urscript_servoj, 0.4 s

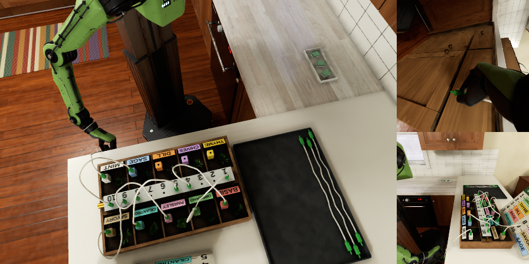R joints -42 39 62 35 -27, 168 -488 796, 53 -48 -70, 63 77 -5, 2, tips 15 34 125, 16 59 126, 7 43 74, -10 40 66. Torso joints 873. Base. Camera 789 -435 1934, -34 27 -90, 66 75 -2
servoj([-0.7345, 0.6769, 1.0849, 0.6172, -0.4691])
rq_move(248)
set_thumb([0.015, 0.034, 0.125])
set_index([0.016, 0.059, 0.126])
set_middle([0.007, 0.043, 0.074])
set_ring([-0.010, 0.040, 0.066])
set_torso([0.873])
set_base([0.000, 0.000, 0.0000])

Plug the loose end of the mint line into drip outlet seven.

servoj([-0.8652, 0.7806, 1.2286, 0.6730, -0.4008])
rq_move(255)
set_thumb([0.017, 0.052, 0.117])
set_index([0.019, 0.041, 0.118])
set_middle([0.007, 0.043, 0.071])
set_ring([-0.010, 0.040, 0.063])
